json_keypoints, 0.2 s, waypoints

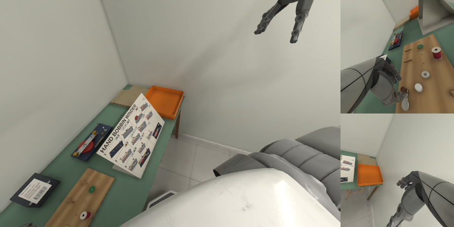R 383 -583 616, 0 0 -100, 100 0 0, 104, tips 9 -10 133, 25 112 135, 7 113 135, -11 113 131. L 284 494 70, 1 0 -100, -97 25 -1, 30, tips 15 -27 134, 26 -74 135, 7 -74 135, -11 -43 71. Base. Camera 120 -35 736, 59 -29 -75, -45 -90 0
{"right": {"points": [382.7, -583.1, 735.8, 320.7, -582.9, 615.9, 444.4, -582.9, 615.7], "thumb": [8.8, -10.0, 133.1], "index": [24.9, 112.2, 134.9], "middle": [6.5, 112.7, 135.3], "ring": [-11.4, 113.1, 131.3]}, "left": {"points": [283.7, 494.4, 189.5, 260.1, 500.5, 69.4, 308.9, 488.0, 69.7], "thumb": [14.8, -27.4, 133.8], "index": [25.9, -74.0, 135.2], "middle": [7.1, -73.9, 134.8], "ring": [-10.7, -43.5, 71.1]}, "base": [0.0, 0.0, 0.000]}

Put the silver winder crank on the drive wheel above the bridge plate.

{"right": {"points": [383.5, -582.9, 735.7, 321.3, -582.6, 615.8, 445.0, -582.7, 615.6]}, "left": {"points": [284.2, 493.9, 183.9, 260.4, 500.2, 63.8, 309.0, 487.8, 64.0], "thumb": [14.6, -27.6, 133.8], "index": [25.3, -74.7, 135.3], "middle": [6.9, -74.3, 134.6], "ring": [-10.7, -43.5, 71.2]}}
